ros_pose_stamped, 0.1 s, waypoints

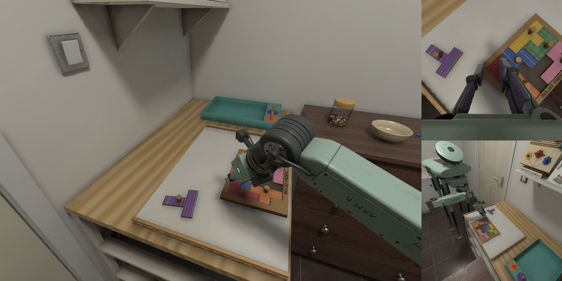R 640 -40 898, 48 26 -84, 48 -88 1, 30. Base. Camera 245 6 1280, 83 5 -55, 6 -100 0
pose: {position: {x: 0.6397, y: -0.0396, z: 0.8976}, orientation: {x: -0.927, y: -0.240, z: -0.278, w: 0.068}}
gripper: {position: 0.0298}
base: {forward: 0.0000, left: 0.0000, turn_left: 0.000}

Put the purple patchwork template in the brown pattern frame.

pose: {position: {x: 0.6334, y: -0.0058, z: 0.8975}, orientation: {x: -0.913, y: -0.292, z: -0.271, w: 0.085}}
base: {forward: 0.0001, left: 0.0002, turn_left: 0.000}
